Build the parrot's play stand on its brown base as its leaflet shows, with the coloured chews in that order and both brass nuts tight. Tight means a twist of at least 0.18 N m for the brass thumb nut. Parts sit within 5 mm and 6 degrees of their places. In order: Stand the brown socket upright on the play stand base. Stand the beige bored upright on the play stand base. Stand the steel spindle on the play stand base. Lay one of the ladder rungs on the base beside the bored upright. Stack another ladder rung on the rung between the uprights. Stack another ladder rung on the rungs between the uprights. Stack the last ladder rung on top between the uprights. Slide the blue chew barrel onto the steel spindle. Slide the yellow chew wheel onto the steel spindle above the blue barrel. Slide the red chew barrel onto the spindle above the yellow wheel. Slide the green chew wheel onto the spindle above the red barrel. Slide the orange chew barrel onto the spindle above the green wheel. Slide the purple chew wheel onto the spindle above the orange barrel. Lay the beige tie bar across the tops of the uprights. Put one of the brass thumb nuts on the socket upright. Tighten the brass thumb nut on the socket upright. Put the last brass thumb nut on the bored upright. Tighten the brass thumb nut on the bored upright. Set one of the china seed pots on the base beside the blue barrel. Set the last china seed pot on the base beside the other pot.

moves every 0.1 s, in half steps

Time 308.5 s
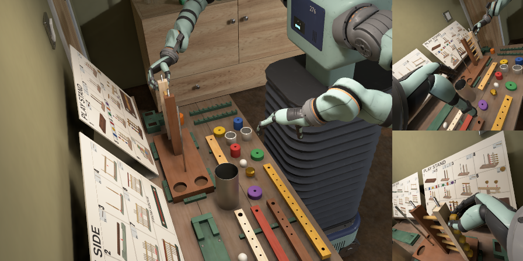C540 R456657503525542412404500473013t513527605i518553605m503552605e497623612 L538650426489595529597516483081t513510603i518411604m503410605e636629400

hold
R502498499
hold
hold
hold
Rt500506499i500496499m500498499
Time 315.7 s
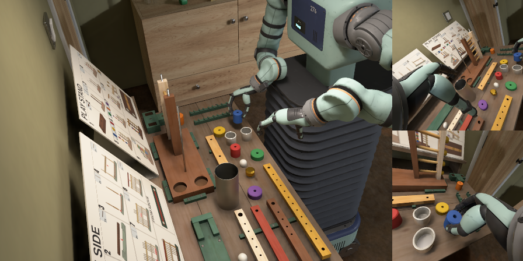C540 R517696510479589460411500547027t513516604i518556605m503555605e553683588 L538650426489595529597517483081t513510603i518411604m503410605e636629400

R472422466e501502427
R461426454e490496413
R454428446e478488406
R450430444e459478410
R449428443e439466416
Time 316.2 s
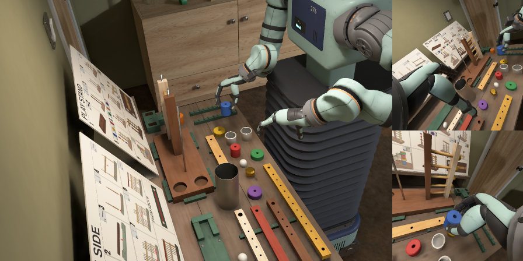C540 R506678497479589460412500547027t513516604i518556605m503555605e549681565 L538650426489595529597517483081t513510603i518411604m503410605e636629400

R448428441e430456422
R451428441e430450429
R451428441e431442433
R451428441e428434440
R451426441e425424447
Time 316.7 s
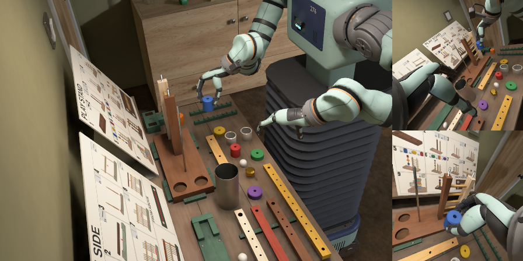C540 R491657478479589460412500547027t513516604i518556605m503555605e530666545 L538650426489595529597517483081t513510603i518411604m503410605e636629400

R451426441e422414456
R451426441e417400467
R449428443498498501500e417386474
R450428444e423374479
R456434453e438376484
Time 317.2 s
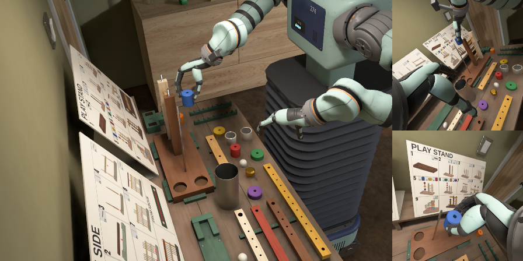C540 R478639461479590461411500546027t513516604i518556605m503555605e510638534 L538650426489595529597516483081t513510603i518411604m503410605e636629400

R464446461e458390487
R475470473e477424494
R483494485e489460498
R489502495
hold
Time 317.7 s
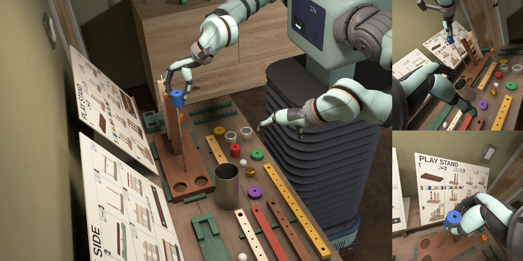C540 R472634455479589460411500547027t513516604i518556605m503555605e504621532 L538650426489595529597517483081t513510603i518411604m503410605e636629400

hold
R501498504
hold
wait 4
R503496505
hold
